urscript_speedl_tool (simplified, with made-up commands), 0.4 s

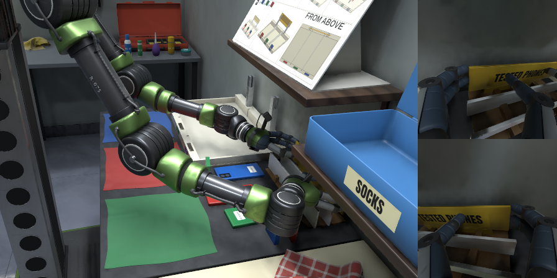R 338 541 757, 87 25 44, 44 5 -90, 79, tips 0 -49 145, 12 48 146, -12 48 146. L 281 542 963, 96 25 -11, -9 -9 -99, 64, tips 0 41 146, 12 -40 147, -12 -40 146. Base. Camera 625, 2 47 88, 100 -3 0

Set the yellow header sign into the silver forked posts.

right: speedl(in_tool([0.000, -0.004, 0.001, 0.00, 0.00, 0.00]), a=5)
right: rq_move(94)
right: set_thumb([0.000, 0.000, 0.000])
right: set_index([0.000, 0.001, 0.002])
right: set_middle([0.000, 0.000, 0.002])
left: speedl(in_tool([0.000, 0.002, 0.001, 0.00, 0.00, 0.00]), a=5)
left: rq_move(125)
left: set_thumb([0.000, 0.000, 0.000])
left: set_index([0.000, 0.000, 0.000])
left: set_middle([0.000, 0.000, 0.000])
set_base([0.000, 0.000, 0.000])
